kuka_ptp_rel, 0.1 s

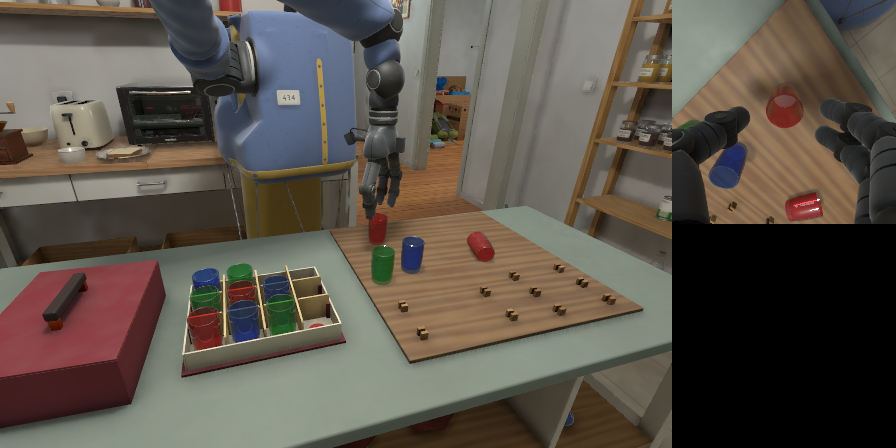R joints 117 18 -109 127 -67 13 70, 554 23 108, 1 0 -100, -60 80 -1, 67, tips 0 -46 177, 15 44 178, -15 44 178. Torso joints 601. Base. Camera 1199 -387 404, -82 39 -42, 42 91 1

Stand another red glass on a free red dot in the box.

PTP_REL {A1 -0.78, A2 -0.17, A3 -0.41, A4 -0.15, A5 0.12, A6 -0.92, A7 -0.12}
GRIP(60.9)
SET_thumb({thumb_x 0.0, thumb_y 5.7, thumb_z 0.0})
SET_index({index_x 0.0, index_y -6.3, index_z 0.0})
SET_middle({middle_x 0.0, middle_y -6.3, middle_z 0.0})
SET_base({forward 0.0, left 0.1, turn_left 0.05})
